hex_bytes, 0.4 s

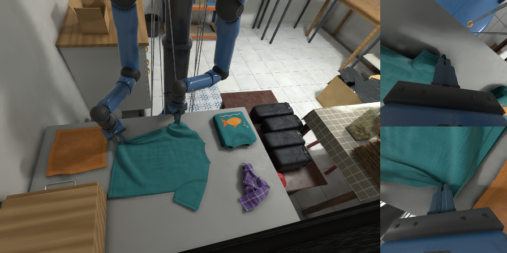R -263 858 515, 22 97 6, -75 21 -63, 3. L 12 850 665, 2 100 -6, 82 2 58, 3. Base. Camera 900, 8 81 59, 99 -10 0

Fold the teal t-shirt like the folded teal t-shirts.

7E07E57EF7BE7CA477FFF81C8128197ED8177E6FDE800800800
